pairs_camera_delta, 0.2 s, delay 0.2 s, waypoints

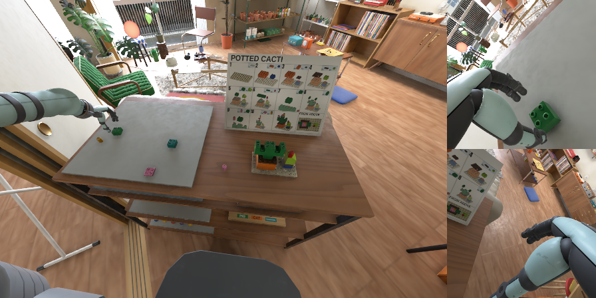R 413 -125 248, -3 68 73, 53 -61 59, 81, tips 13 -10 103, 18 89 104, 3 90 105. L -477 -105 662, 2 63 77, 6 77 -63, 54, tips 12 -6 104, 20 -72 105, 5 -72 105. Base. Head 7 43. Camera 499, -2 -63 -78

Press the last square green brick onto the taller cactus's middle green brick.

R: position x=+0 y=+0 z=+0 rotation rx=+0.0 ry=+0.0 rz=+0.1 thumb thumb_x=+0 thumb_y=+0 thumb_z=+0 | L: position x=+1 y=+0 z=+0 rotation rx=+0.3 ry=+0.3 rz=-0.3 grip=+1 thumb thumb_x=+0 thumb_y=+0 thumb_z=+0 index index_x=+0 index_y=+0 index_z=+0 middle middle_x=+0 middle_y=+0 middle_z=+0 | base forward=+0 left=+0 turn_left=+0.0 | head pan=+0.8 tilt=-0.1
